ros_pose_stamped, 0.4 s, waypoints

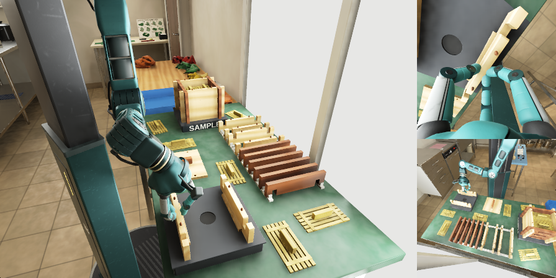R -27 -375 89, 0 0 -100, -89 45 0, 7, tips 0 -20 152, 7 4 149, -7 4 149. Base. Camera -263 -769 562, 58 64 -50, 73 -68 -2
pose: {position: {x: -0.0269, y: -0.3750, z: 0.0892}, orientation: {x: 0.523, y: -0.852, z: 0.001, w: 0.002}}
gripper: {position: 0.0074}
thumb: {thumb_x: 0.0000, thumb_y: -0.0205, thumb_z: 0.1517}
index: {index_x: 0.0067, index_y: 0.0039, index_z: 0.1491}
middle: {middle_x: -0.0068, middle_y: 0.0039, middle_z: 0.1492}
base: {forward: 0.0000, left: 0.0000, turn_left: 0.000}

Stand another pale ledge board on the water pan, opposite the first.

pose: {position: {x: -0.0269, y: -0.3751, z: 0.0881}, orientation: {x: 0.523, y: -0.852, z: 0.001, w: 0.002}}
gripper: {position: 0.0307}
thumb: {thumb_x: 0.0000, thumb_y: -0.0376, thumb_z: 0.1507}
index: {index_x: 0.0158, index_y: 0.0091, index_z: 0.1471}
middle: {middle_x: -0.0164, middle_y: 0.0089, middle_z: 0.1473}
base: {forward: -0.0002, left: 0.0000, turn_left: 0.000}
